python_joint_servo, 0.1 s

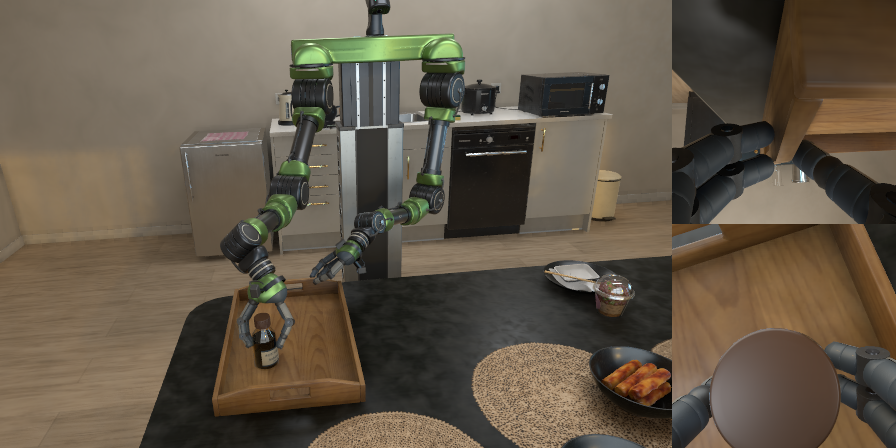R joints 20 43 51 44 -76 69, 792 -395 71, 46 -11 -88, -24 -97 0, 53, tips 0 -36 145, 12 33 147, -12 35 147. L joints -46 6 92 -17 -30 -102, 485 -256 60, 16 -81 -57, 99 10 13, 10, tips 0 13 145, 12 -15 145, -12 -13 145. Torso joints 551. Camera 1724 -300 703, -93 8 -36, 10 99 -4
right.servo_j([0.351, 0.751, 0.887, 0.773, -1.324, 1.198])
right.gripper.move(0.053)
right.move_thumb(0.000, -0.036, 0.145)
right.move_index(0.012, 0.033, 0.147)
right.move_middle(-0.012, 0.035, 0.147)
left.servo_j([-0.794, 0.112, 1.610, -0.300, -0.530, -1.775])
left.gripper.move(0.010)
left.move_thumb(0.000, 0.013, 0.145)
left.move_index(0.012, -0.015, 0.145)
left.move_middle(-0.012, -0.013, 0.145)
torso.move(0.551)

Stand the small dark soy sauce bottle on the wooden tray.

right.servo_j([0.355, 0.669, 1.067, 0.761, -1.395, 1.263])
right.gripper.move(0.063)
right.move_thumb(0.000, -0.043, 0.145)
right.move_index(0.012, 0.042, 0.147)
right.move_middle(-0.012, 0.043, 0.147)
left.servo_j([-0.732, 0.057, 1.768, -0.195, -0.654, -1.760])
left.gripper.move(0.021)
left.move_thumb(0.000, 0.022, 0.146)
left.move_index(0.012, -0.024, 0.146)
left.move_middle(-0.012, -0.021, 0.146)
